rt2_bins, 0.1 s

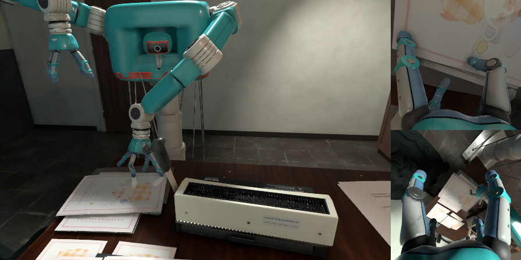R 391 -201 1127, 0 0 -100, 0 100 0, 126, tips 0 -73 123, 72 0 123, 0 72 123, -72 0 123. L 374 -13 779, 21 -7 -97, 95 -21 22, 48, tips 0 36 123, 90 0 114, 0 -26 121, -91 0 113. Camera 1138 339 1252, -92 -17 -36, -17 98 -3

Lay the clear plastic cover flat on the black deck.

0 128 128 128 128 128 128 0 128 128 128 128 128 128 128 128 128 128 128 128 127 128 128 128 127 128 177 128 128 128 126 128 129 128 128 128 129 128 128
